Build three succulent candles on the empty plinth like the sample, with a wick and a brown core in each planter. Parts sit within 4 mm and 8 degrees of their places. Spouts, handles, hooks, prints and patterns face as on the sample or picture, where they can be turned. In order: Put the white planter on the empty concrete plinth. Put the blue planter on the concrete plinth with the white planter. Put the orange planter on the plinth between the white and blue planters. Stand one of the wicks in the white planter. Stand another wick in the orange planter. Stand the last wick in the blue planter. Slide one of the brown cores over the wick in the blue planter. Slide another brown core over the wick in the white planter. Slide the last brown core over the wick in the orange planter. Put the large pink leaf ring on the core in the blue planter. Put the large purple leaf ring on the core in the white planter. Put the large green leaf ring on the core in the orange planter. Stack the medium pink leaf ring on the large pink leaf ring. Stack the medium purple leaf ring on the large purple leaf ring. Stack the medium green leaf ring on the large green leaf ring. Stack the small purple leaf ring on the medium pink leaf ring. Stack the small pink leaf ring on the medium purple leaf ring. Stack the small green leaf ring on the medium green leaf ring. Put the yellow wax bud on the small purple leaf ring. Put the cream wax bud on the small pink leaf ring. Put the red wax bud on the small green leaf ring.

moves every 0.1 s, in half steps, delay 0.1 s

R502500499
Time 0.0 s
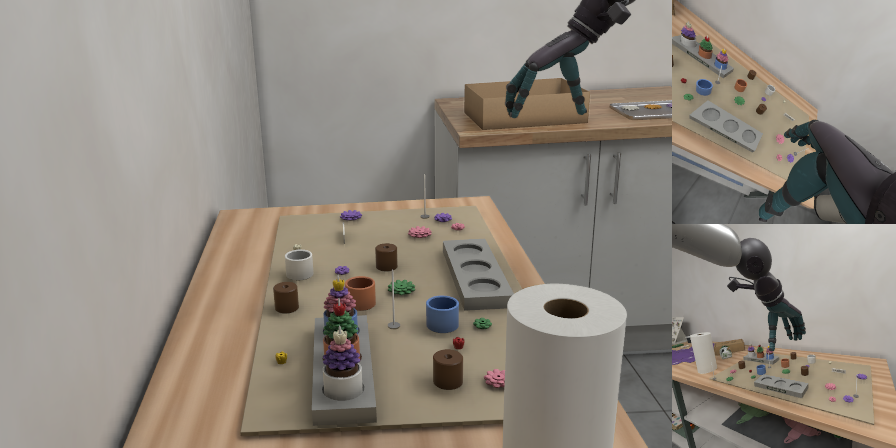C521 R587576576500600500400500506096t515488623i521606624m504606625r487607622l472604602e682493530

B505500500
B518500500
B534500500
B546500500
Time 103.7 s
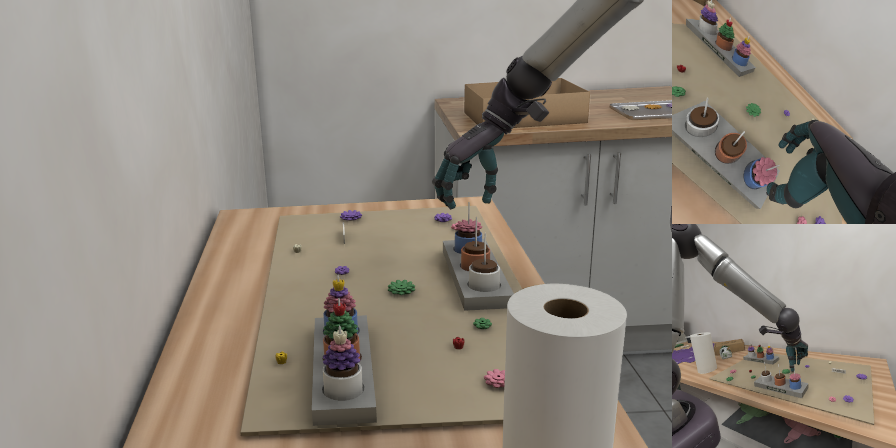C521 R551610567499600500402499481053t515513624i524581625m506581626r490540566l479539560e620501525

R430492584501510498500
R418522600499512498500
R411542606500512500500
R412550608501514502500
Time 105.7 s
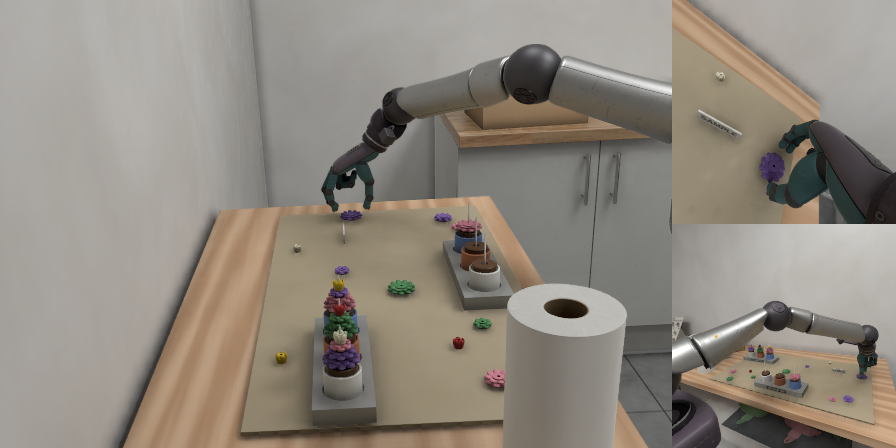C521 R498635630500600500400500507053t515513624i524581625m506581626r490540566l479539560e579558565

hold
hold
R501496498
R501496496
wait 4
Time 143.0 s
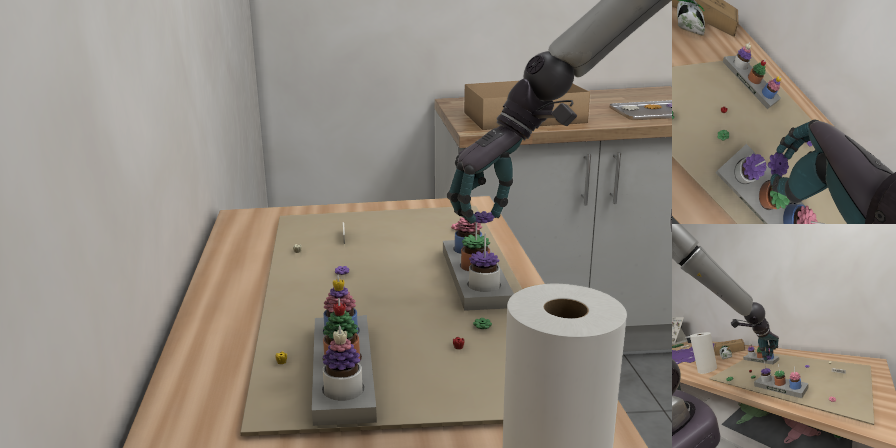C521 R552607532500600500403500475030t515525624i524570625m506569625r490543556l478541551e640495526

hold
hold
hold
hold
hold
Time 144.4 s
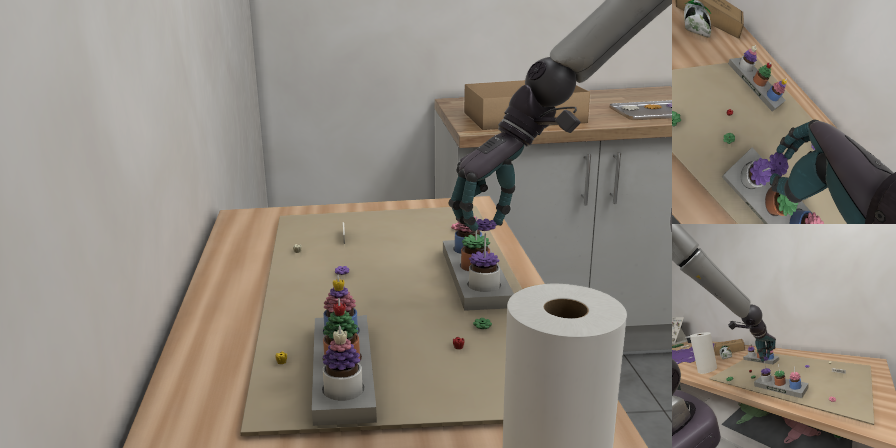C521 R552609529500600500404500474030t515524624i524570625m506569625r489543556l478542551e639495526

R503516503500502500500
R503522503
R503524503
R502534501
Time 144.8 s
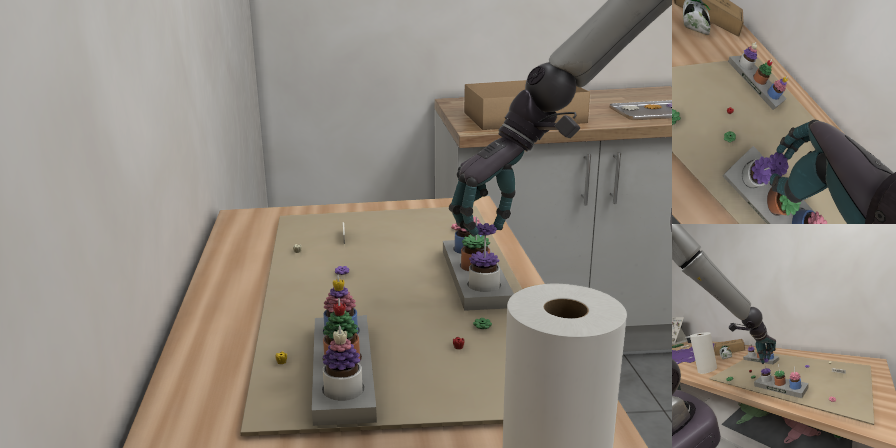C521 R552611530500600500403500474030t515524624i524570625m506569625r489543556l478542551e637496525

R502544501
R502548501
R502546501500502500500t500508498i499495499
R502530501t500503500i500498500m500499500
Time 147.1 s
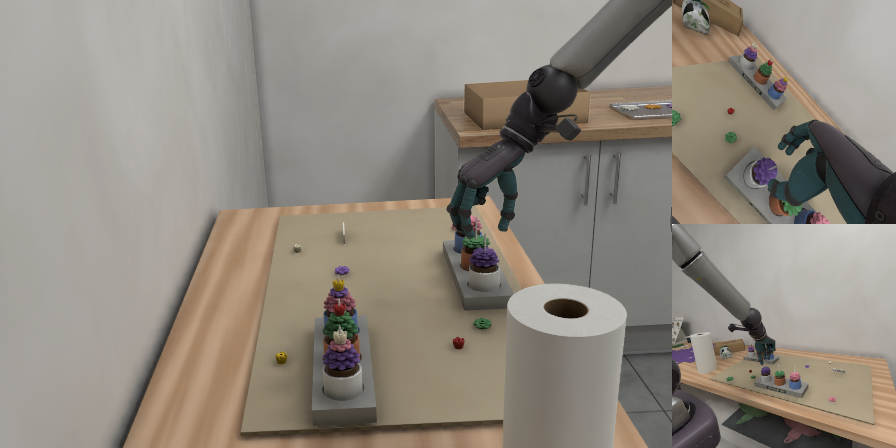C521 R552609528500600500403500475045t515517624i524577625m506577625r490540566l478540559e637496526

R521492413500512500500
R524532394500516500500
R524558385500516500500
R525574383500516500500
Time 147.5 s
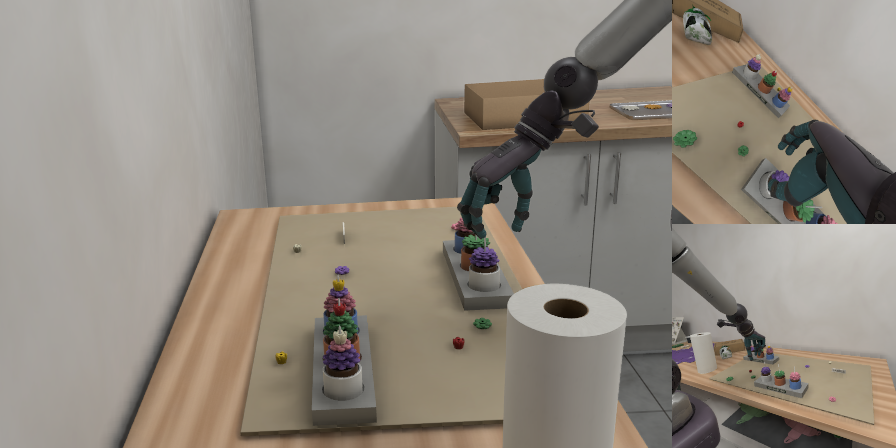C521 R555608515500600500402500482045t515517624i524577625m506577625r490540566l478540559e645494525

R525578383498516501500
R528580384498516501500
R527580387498516501500e474542378
R525580389500516500500e486550369
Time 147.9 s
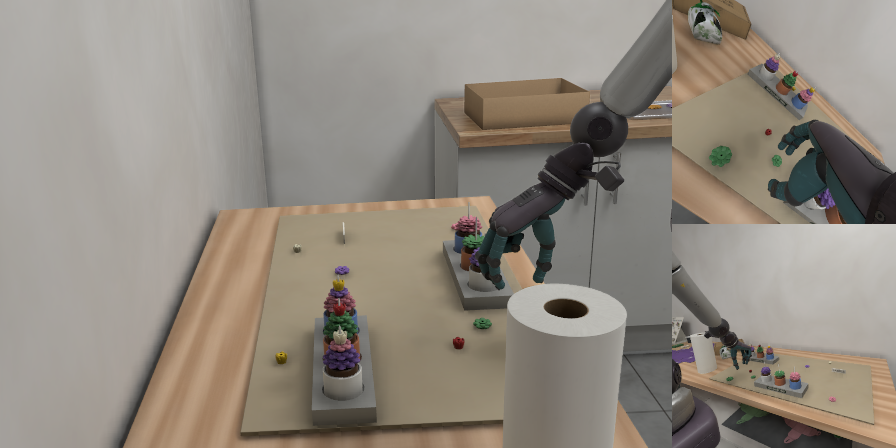C521 R559621495500600500400500490045t515517624i524577625m506577625r490540566l478540559e639498510

R523572404500514500500e495552379
R519558426501510502500
R514538454
R508522475498504501500
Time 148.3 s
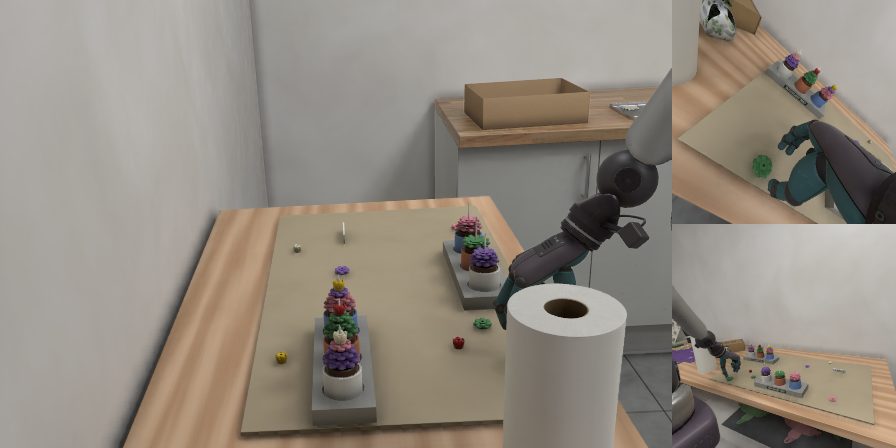C521 R562632480500600500400500498045t515517624i524577625m506577625r490540566l478540559e637506491

R505510488
hold
R502502499500500500500
hold
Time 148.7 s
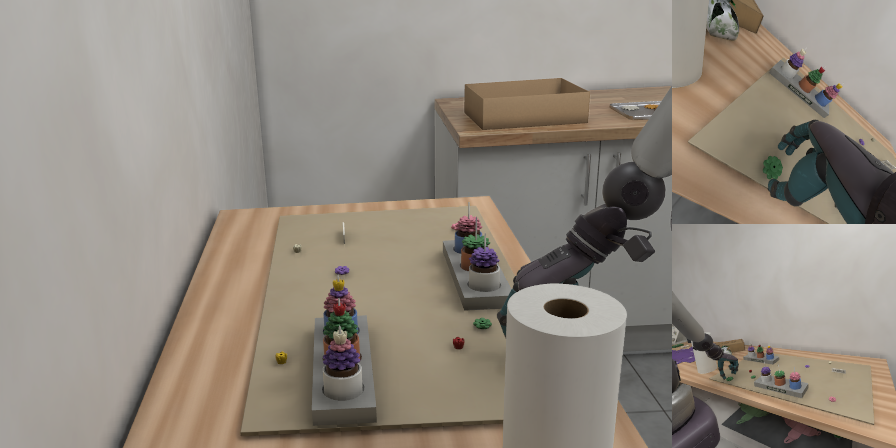C521 R563635478500600500400500499045t515517624i524577625m506577625r490540566l478540559e637508487

hold
hold
R503510503
R502520501t500505500i500495500m500495500
R501526504
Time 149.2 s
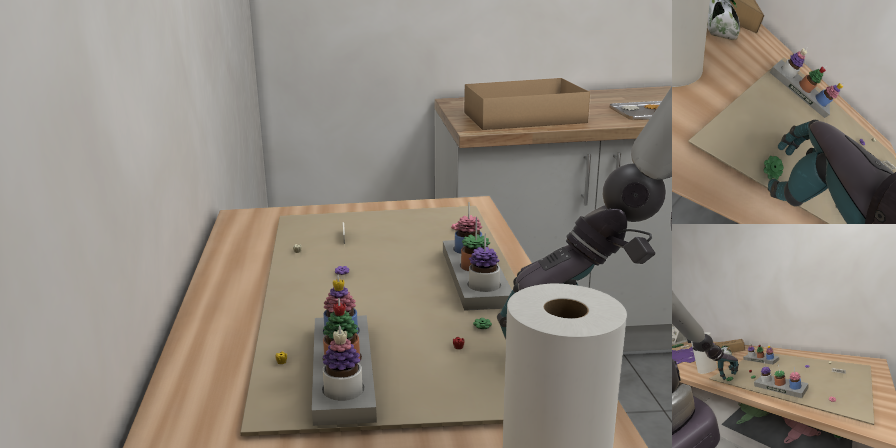C521 R563635478500600500400500499044t515517624i524577625m506577625r490540566l478540559e636508487

R501524502t500505500i500495500m500495500
R501516502t500504500i500495500m500495500
Rt500504500i500495500m500495500
Rt500499500i500499500m500495500
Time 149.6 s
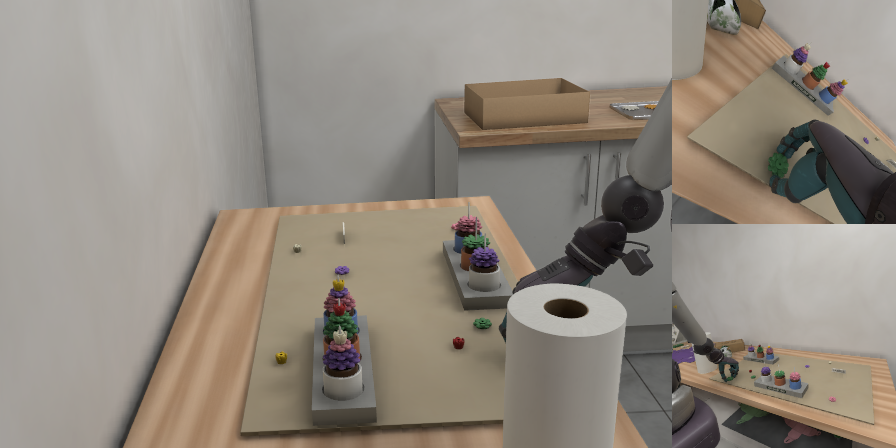C521 R563639478500600500400500499033t515523625i524571626m506570625r490540566l478540559e630509488

Rt500501500i500499500m500499500
Rt500507499i499497499m500498499r500500499
Rt501512498i499494499m500497499r500500497l501500497
Rt501510498i499496499m500498499
Rt501510498i500495499m500496499r500500497
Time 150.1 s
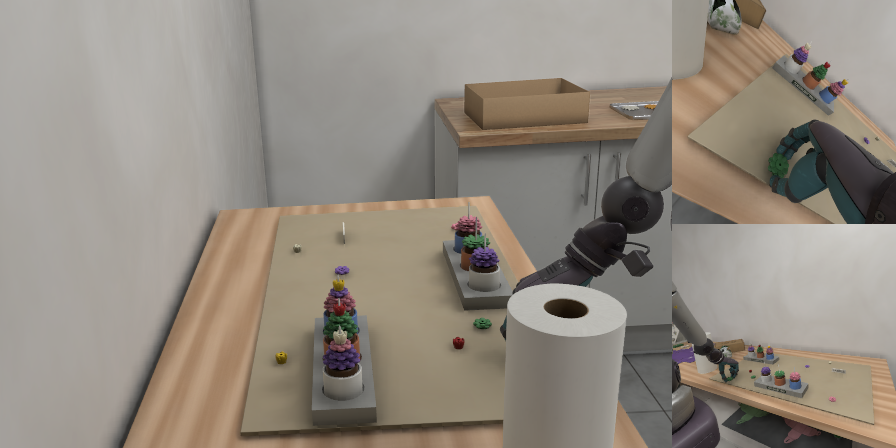C521 R563639478500600500400500499031t515523625i524569625m506568625r490540565l478540559e630509488

Rr500500497l501500498
Ri500494499l501501498
Ri499494499r500500497l500500498
Rr500500497l500500498
R502486508t501510498l500500498
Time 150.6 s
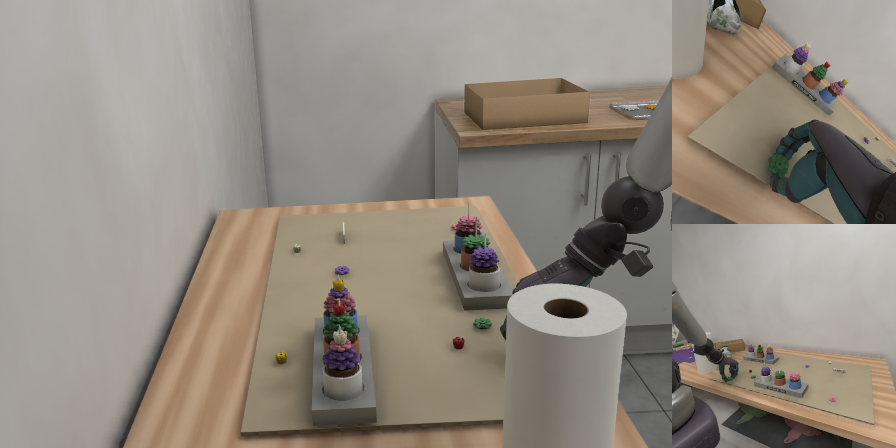C521 R563639478500600500400500499030t515524624i524569626m506568625r490540560l479540554e630509488

R499464517r500501497l500501498
R495440541t501511498l500501498
R491426573
R487420601i499493498m500495498r500501499l500501499
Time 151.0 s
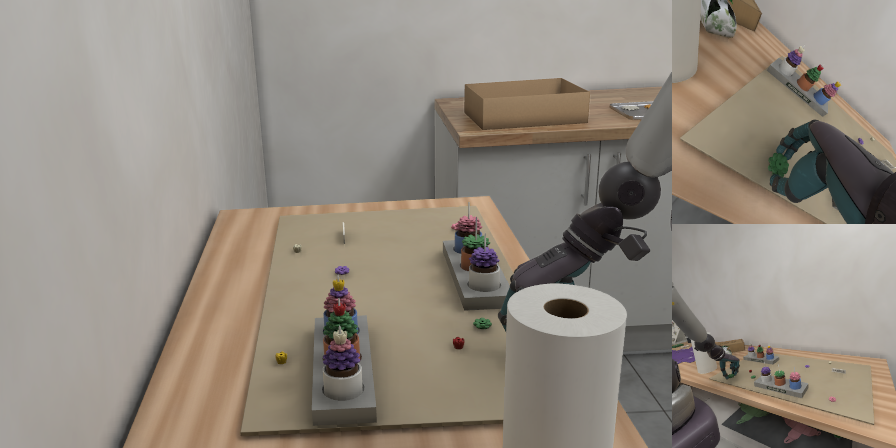C521 R562633481500600500400500499030t515524624i524569626m506568625r490541557l478541552e634507490

R483418619
R482418623r500502499
R485420625t501512497
R483420625
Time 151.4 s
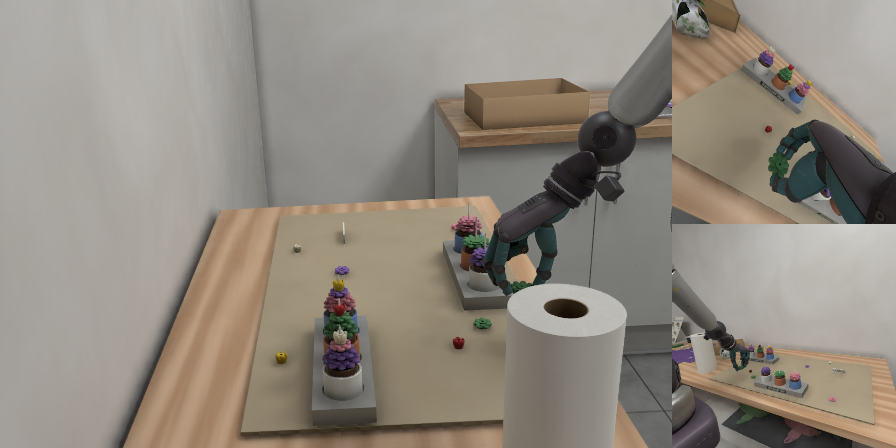C521 R559620500500600500400500499030t515523625i524569625m506568625r490542556l478542551e640500503

R483422625
R482434630e526484555
R481454634e503490549
R480474638e480496541
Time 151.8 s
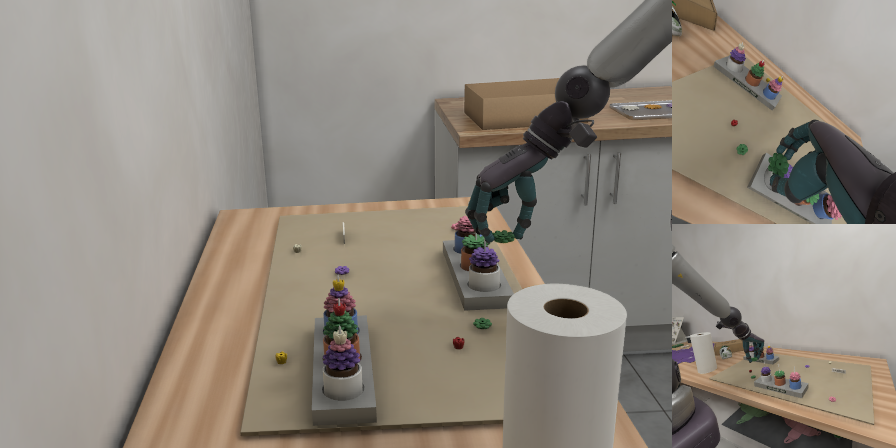C521 R556608520500600500400500499030t515524624i524569625m506568625r490543556l478542551e646496514

R481488640
R482500628
R487510601
R492514569
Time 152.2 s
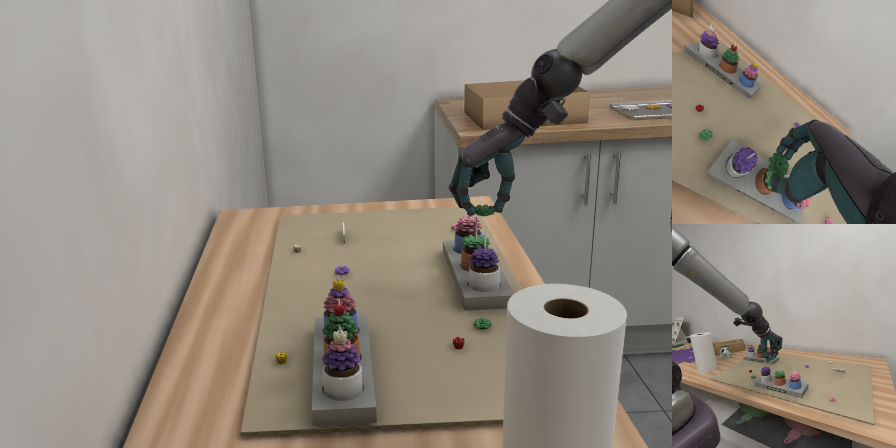C521 R553607541500600499400500499030t515524624i524569625m506568625r490543556l478542551e642495520

R496512538
R499508519
R500502508
hold
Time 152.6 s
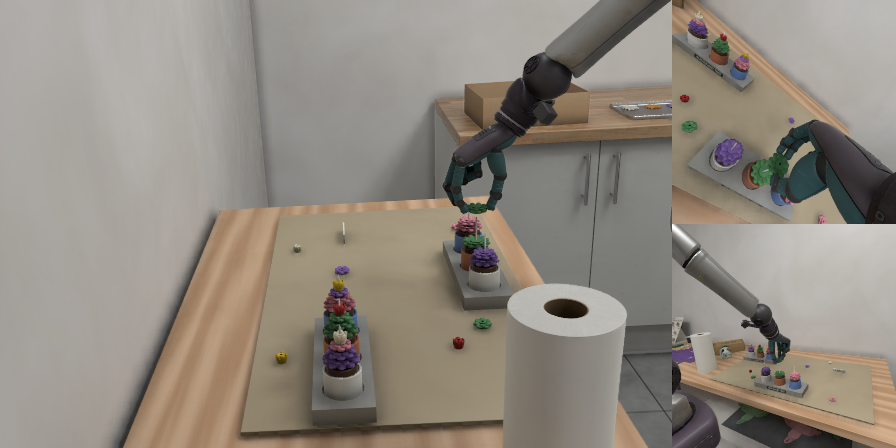C521 R552608548500600500400500499030t515524624i524569625m506568625r490543556l478542551e636496521

hold
R502508501
R503518503
R503524503
R503526503
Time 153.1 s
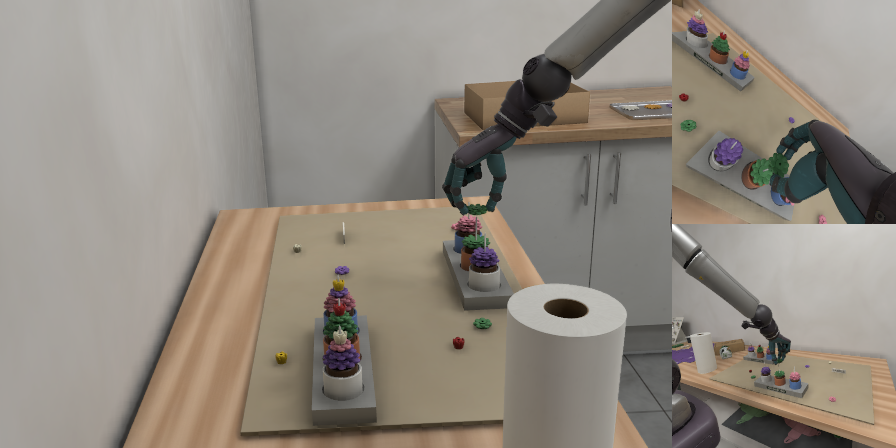C521 R552610548500600500400500499030t515524624i524569625m506568625r490543556l478542551e634497521

R502532501
R504542501
R502548499500498500500
R502546501t501509498i500495499m500496499
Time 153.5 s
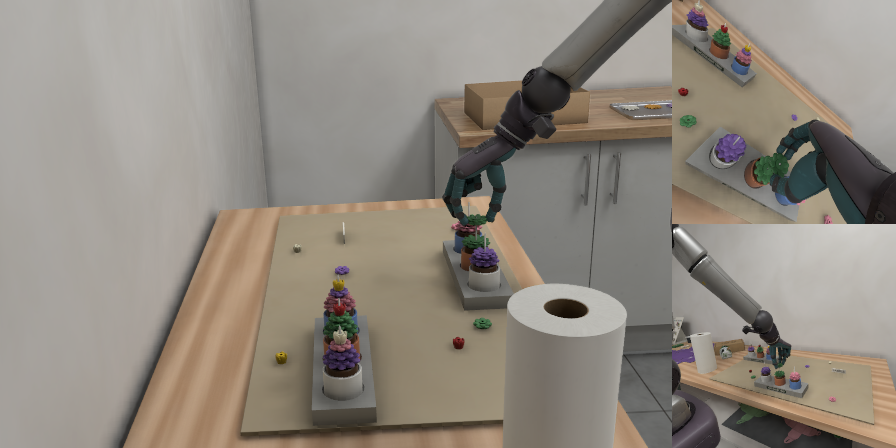C521 R552615548500600500400500499030t515524624i524569625m506568625r490543556l478542551e630498521

R502532501t500503500i500498500m500499500
R502516501t500499500i500501500m500501500
Rt500497500i500503500m500503500
Rt500495500i500505500m500505500
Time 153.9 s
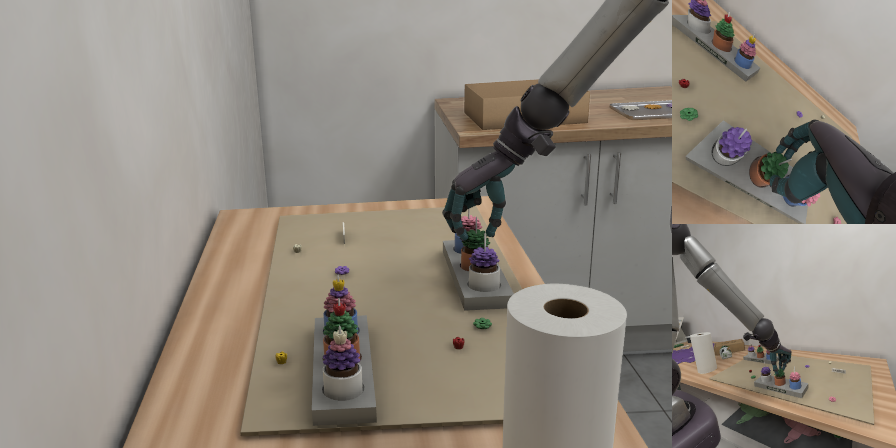C521 R552621548500600500400500498032t515522625i524570626m506569625r490543556l478542551e624500521

Rt500495500i500506500m500506500r500500503l501498502
Rt500497500i500504500r500499504l501497503
Rr500498507l500498506
Rr500499504l500499505
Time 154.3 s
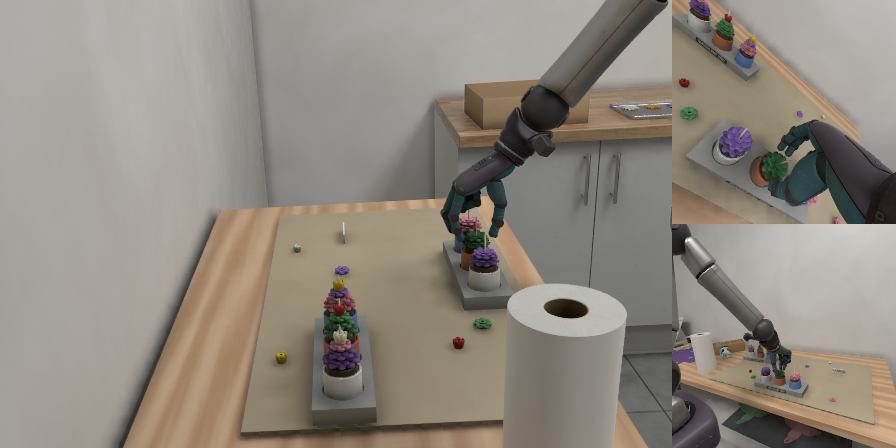C521 R552621548500600500400500498043t515517625i524576625m506575625r490542559l479540553e624500521

Rr499500503
Rr500500502l501500502
Rt500501500r500500502l501500502
Rr500500502
Rl500500501
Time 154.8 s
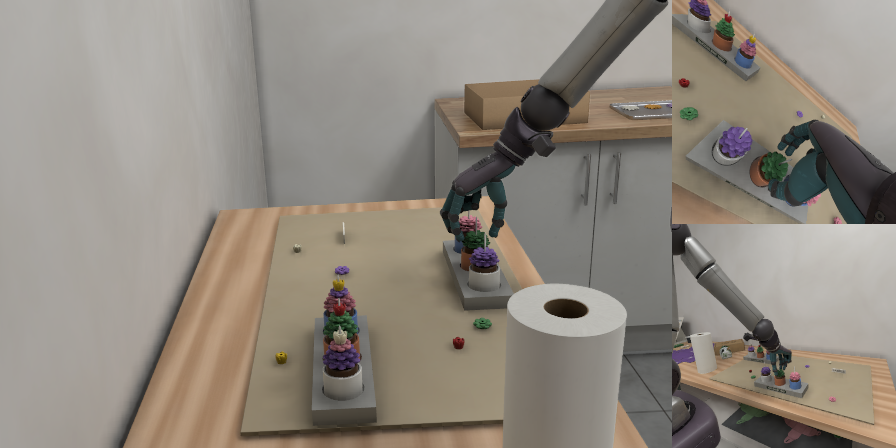C521 R552621548500600500400500498043t515518624i524576625m506575625r490541565l479539559e624500521

Rr500499501
R502484501
R502456501
R500426500t500503500i499498500m500499500e567476502
R496404501t501507499i499496499m500497499r500500499l500501499e579476501
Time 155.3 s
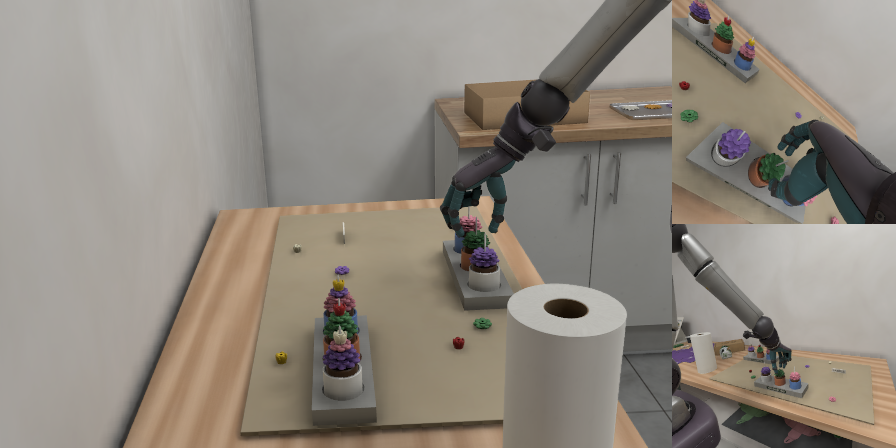C521 R552618548500600500400500498042t515518624i524576625m506575625r490540566l479539560e626499522

R476410505t500502500i500499500m500499500r500500501l500501500
R447434513t500506499i500497500m500497500r500500499l500500499
R416470519t499500500i500500501m500500501r500500501l500500501
R394502523t500505499i500497499m500498499r500500499l501500499
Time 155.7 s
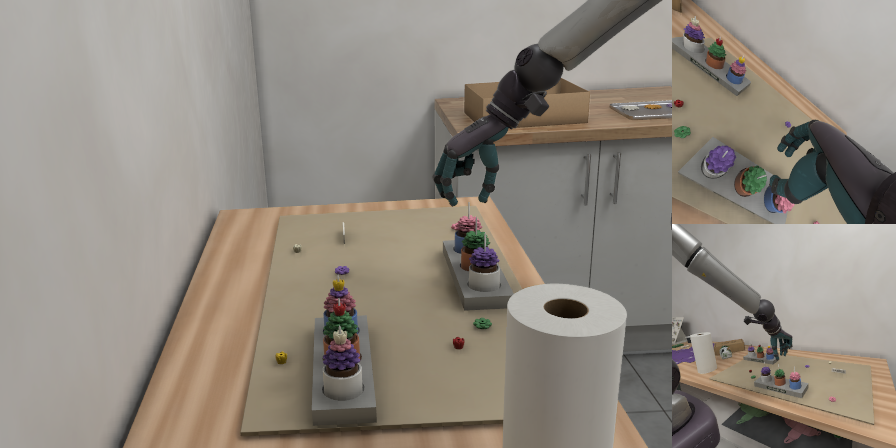C521 R547604549500600500400500498034t515524624i524573625m506573625r490540565l478539559e635497521

R384532524t500497501i500499500m500499500r500500501l501500501
R384554522e370564487
R386568522
R388576523501502502500t500499500
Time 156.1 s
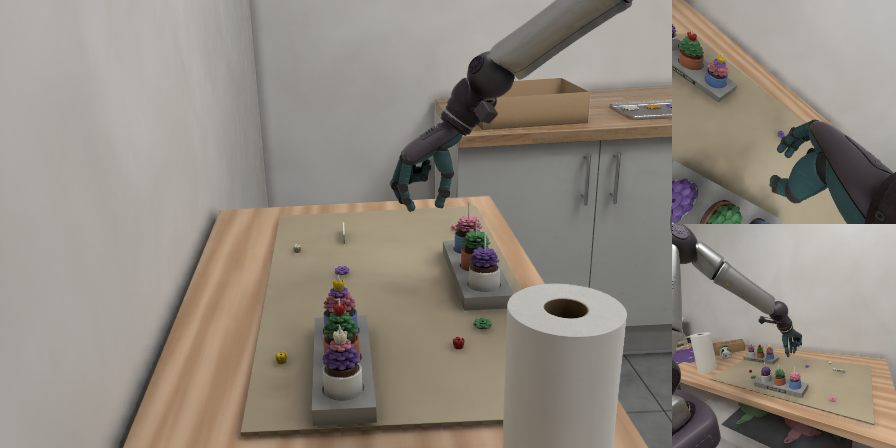C521 R528609553501600500400501498034t515522625i524572625m506572625r490540566l479539560e617504517

R390578522
R392578522
R392578522e400594515
R396578521e407600516
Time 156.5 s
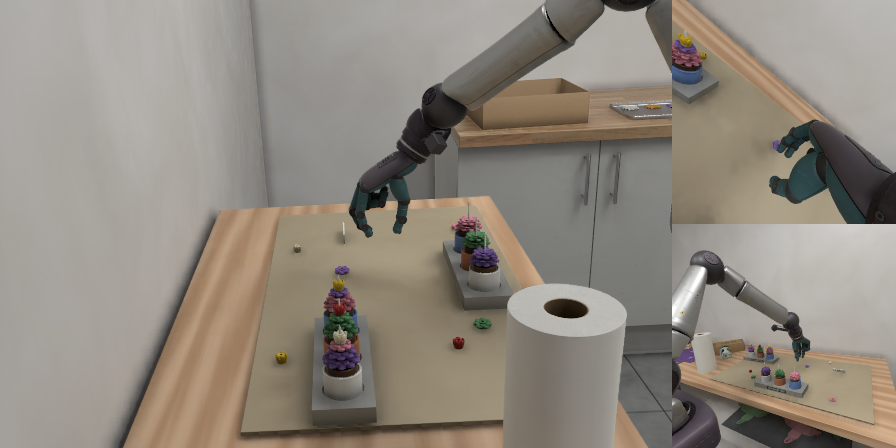C521 R510622556501600500400501499035t515522624i524572625m506572625r490540566l479539560e598517518

R409570517
R431556513
R455538510
R476522505
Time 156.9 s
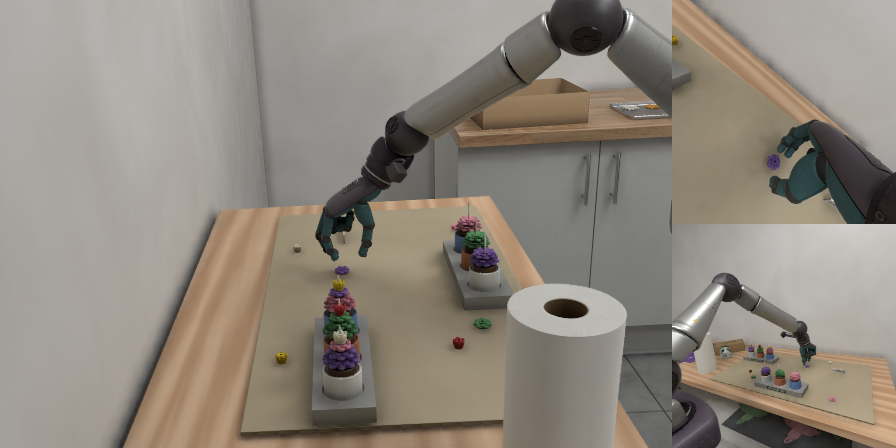C521 R495633559501600500400501499035t515522624i524572625m506572625r490540566l479539560e585532521

R490510503
R496502501
hold
hold
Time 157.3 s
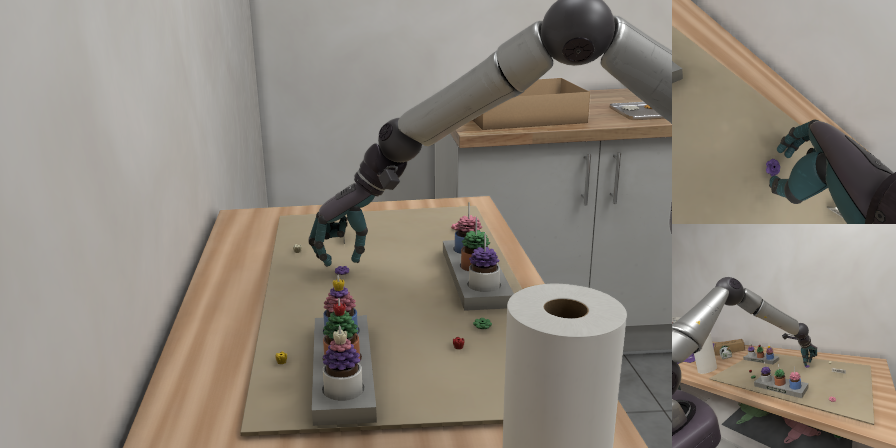C521 R493635559500600500400500499035t515522624i524572625m506572625r490540566l479539560e582535522

hold
R502510501
R502520501t500505500i500495500m500495500
R502526501
R501522502t500505500i500495500m500495500
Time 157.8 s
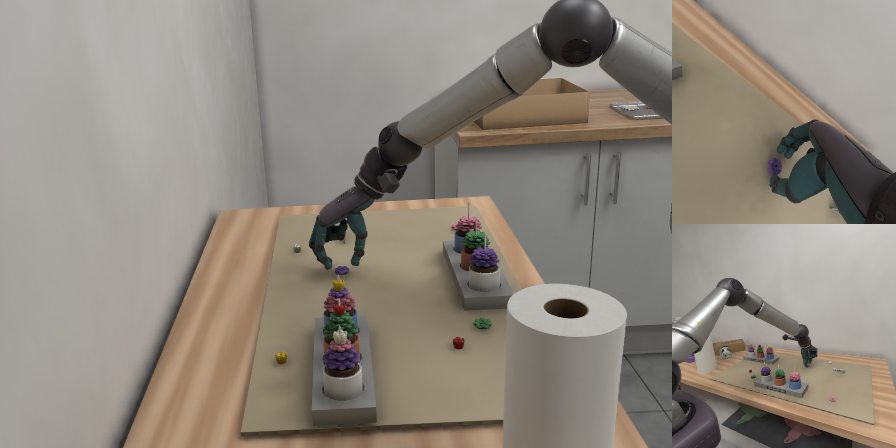C521 R493637559500600500400500499030t515524624i524569625m506569625r490540566l479539560e582536522

R502514501t500505500i500495500m500495500
Rt500505500i500495500m500495500
Rt500499500i500499500m500495500
Rt500502499i500498499m500500499
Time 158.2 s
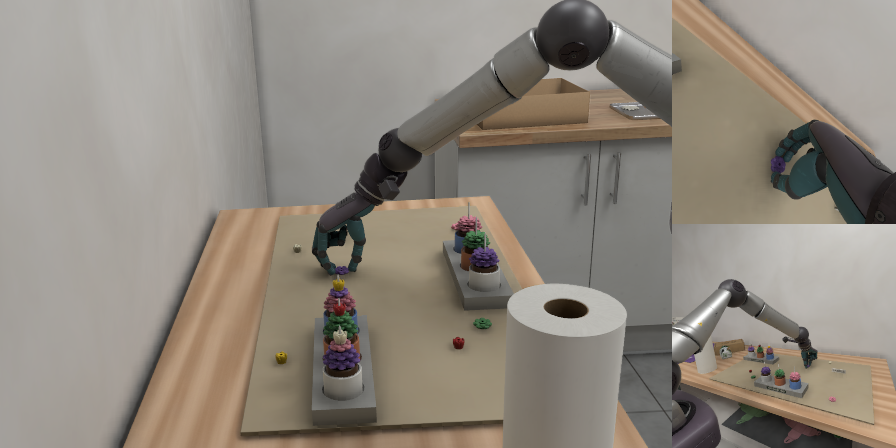C521 R493639559500600500400500499021t515528625i524565626m506564625r490540566l479539560e581537523

Rt501507498i499496499m500499499r500500499l500500499
Rt501511498i499495499m500498499r500500497l500500497
hold
Rm500497499r500500497l501500497
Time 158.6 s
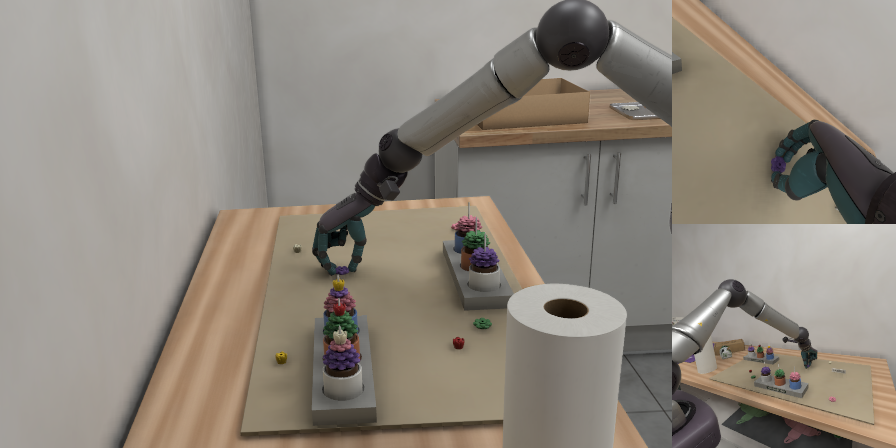C521 R493639559500600500400500499020t515529624i524564626m506563625r490540565l479539558e581537523

Rt501509498r500500497l501500498
Rt501510497i499494498m500496498r500500497l501501498
Rr500500497l500500498
Rr500500497l500500498
R507488502l500500498
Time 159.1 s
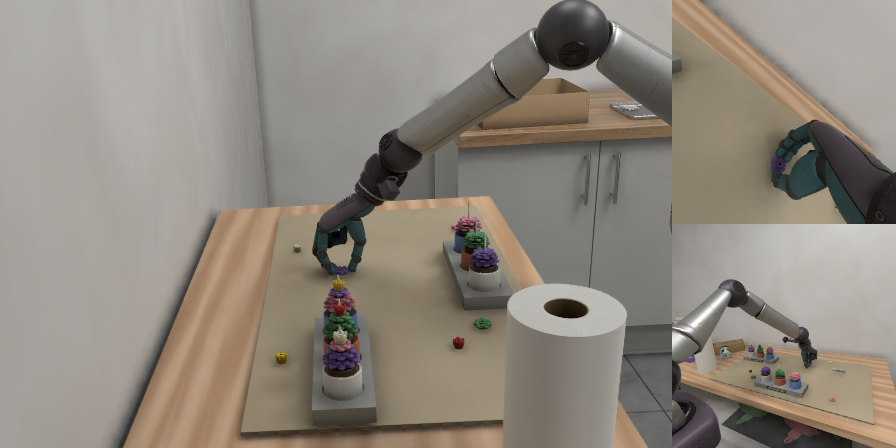C521 R493639559500600500400500499020t515529624i524564625m506563625r490540561l479540555e581537523

R518466503r500501497l500501498
R543442507e533452491
R575428510500498500500e552426494
R604424515r499501499l500501499e568410500
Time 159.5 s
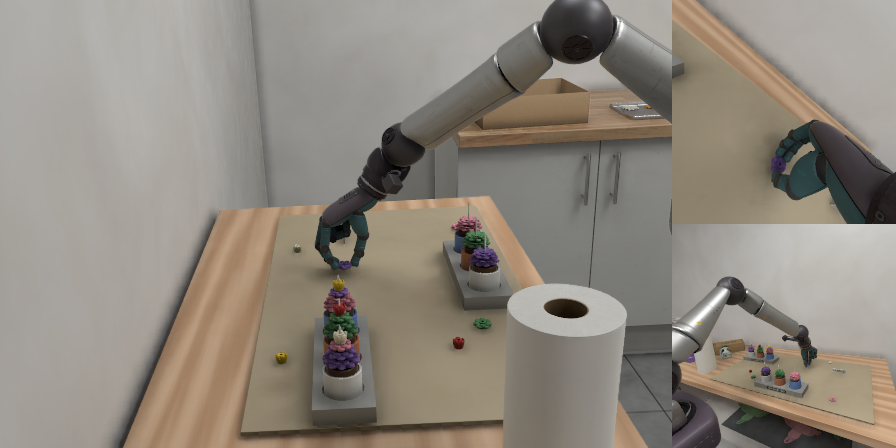C521 R495635560500600500400500499020t515529624i524564625m507563625r491540557l479540552e583533523

R619422517500496500500e580404505
R628424518t501511497i499493498r500501499e589408506
R630424518r500502499e595412507
R630424518498496499500e602418507
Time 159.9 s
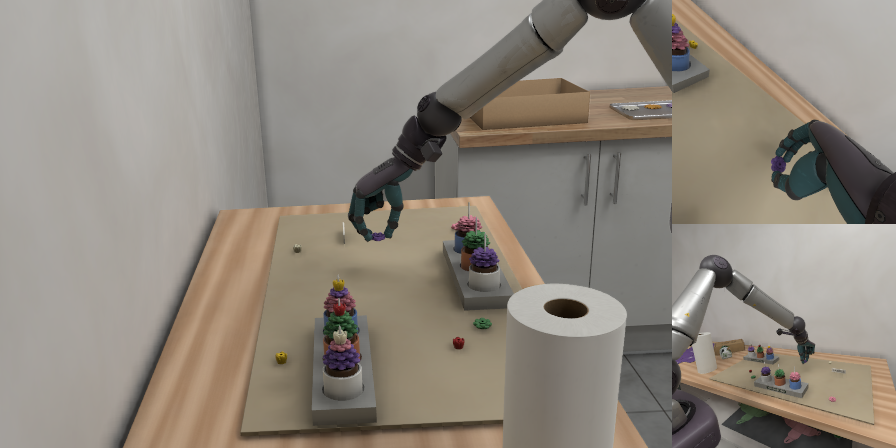C521 R512623562499600501400500497020t515529624i524564625m507563625r490541557l478541551e596518523

R630424518e608424507
R630432518499496498500e610432509
R632446519e611440511
R619466517e595454513
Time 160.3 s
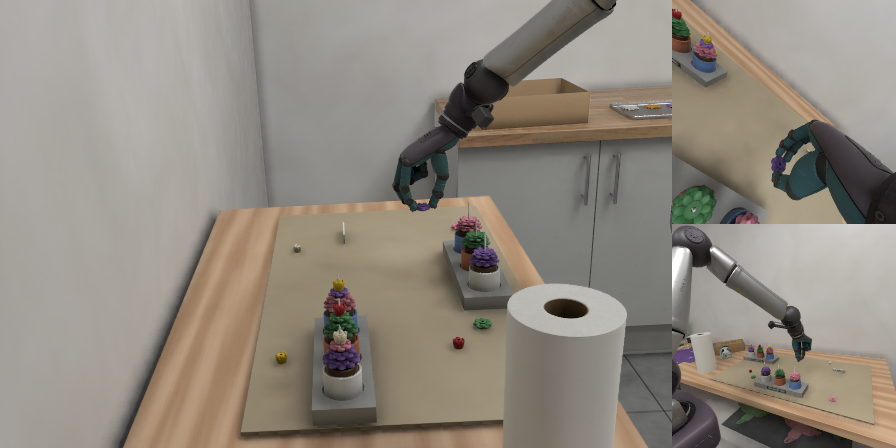C521 R533611565499600500400499496020t514529624i524564625m507563625r490543556l478541551e613505524

R595490513499498498500e566472513
R565506509
R537510506
R520506505
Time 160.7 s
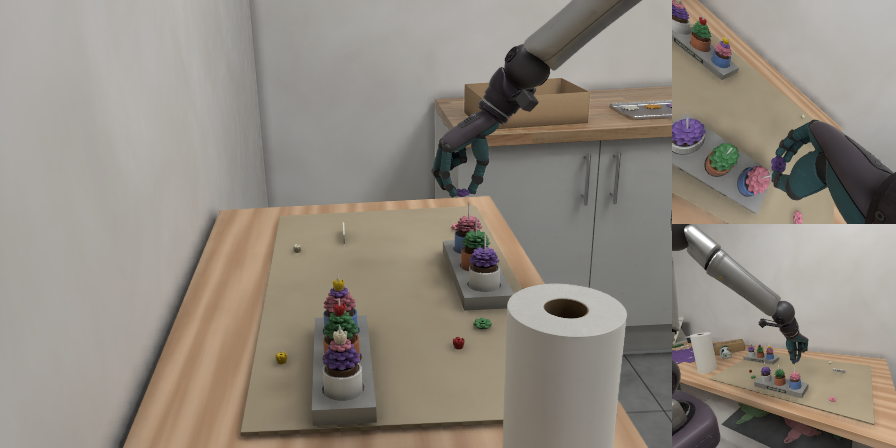C521 R550608567500600500400500495020t514529624i524564625m507563625r490543556l478541551e626499526

hold
hold
hold
hold
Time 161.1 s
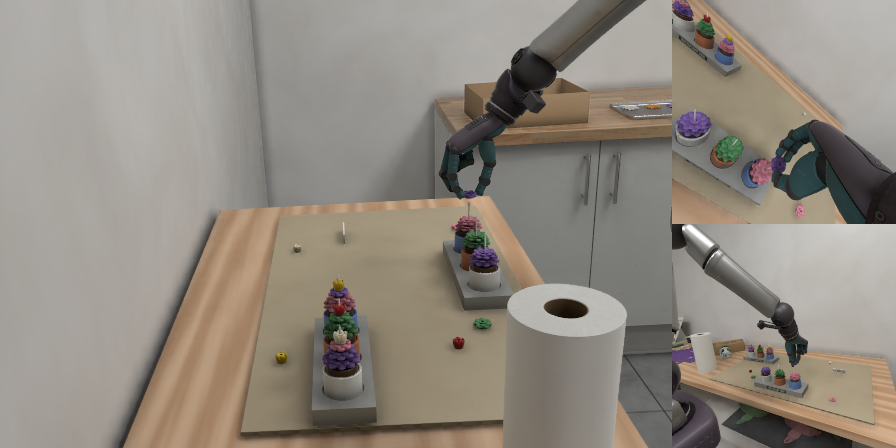C521 R552609567500600500400500495020t514529624i524564625m507563625r490543556l478541551e627499527

R502510501
R502520501
R502528501500502500500
R502532501
R502540501501504502500
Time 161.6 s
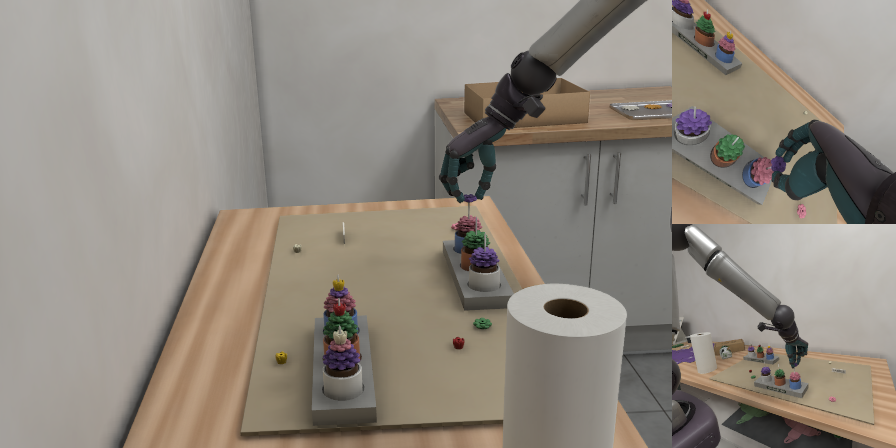C521 R552611567500600500400500495020t514529624i524564625m507563625r490543556l478541551e625499527

R502544501501504502500t502509498i500495499m500497499
R502536499t501503500i500498500m500499500
Rt500499500i500501500m500501500
R502506499t500497500i499503500m500503500
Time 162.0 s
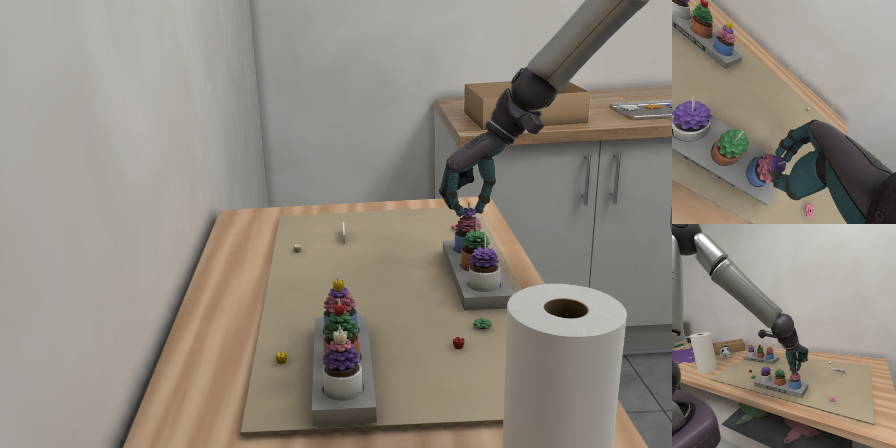C521 R552618567500600500400500497020t515529624i524565626m507563625r490543556l478541551e620501528

Rt500495500i499505500m500505500
Rt500495500i500506500m500506500r500498504l500499502
Ri500504500r500499504l500498505
Rt500499500i500501500r500498507l500499504
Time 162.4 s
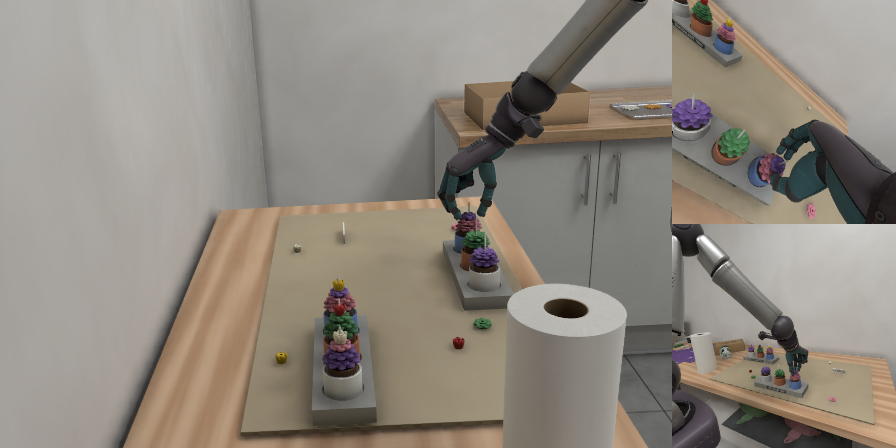C521 R552618567500600500400500497030t515524624i523570626m507568625r490542557l478541552e619501529

hold
Rr500500503l500500502
Rr500500502
Rr500500502
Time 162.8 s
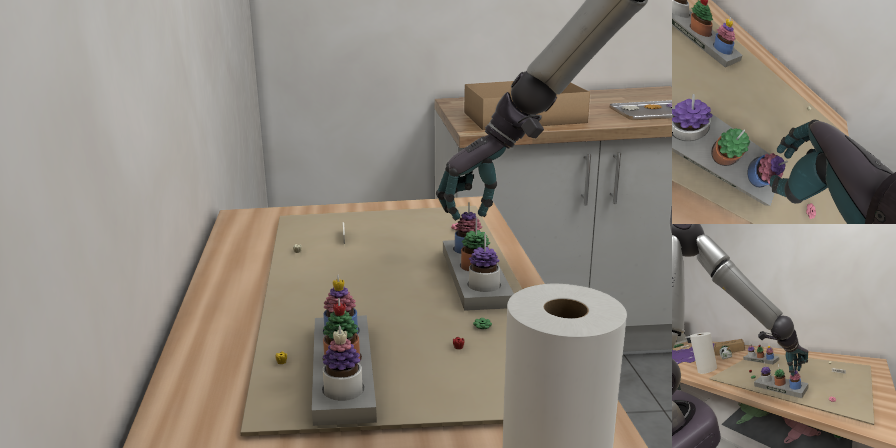C521 R552618567500600500400500497033t515523624i523571626m507571625r490541564l478540557e619502528

Rl501500502
Rr500500502
Rr500500501
R502482501t500499500i500501500m500502501l500499501
R502456501
R502432508m500501500
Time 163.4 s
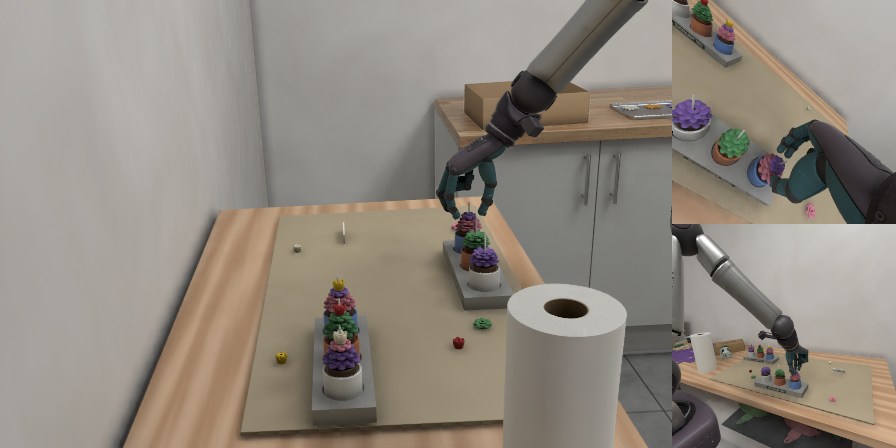C521 R552617567500600500400500497034t515522624i523571626m507572625r490540566l479539559e620501528

R503424518
R504444543
R503482570e472510512
R503524593500502500500
